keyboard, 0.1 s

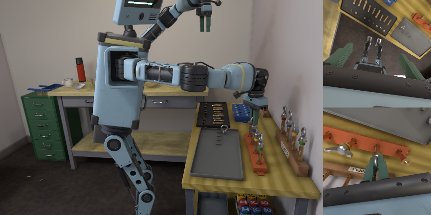R 391 423 1002, 0 100 -1, -27 1 96, 7. L 238 22 1393, 1 100 0, 10 0 -99, 110. Base. Camera 558, -2 31 95, 100 6 0

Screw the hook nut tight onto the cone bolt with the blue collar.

R> x7
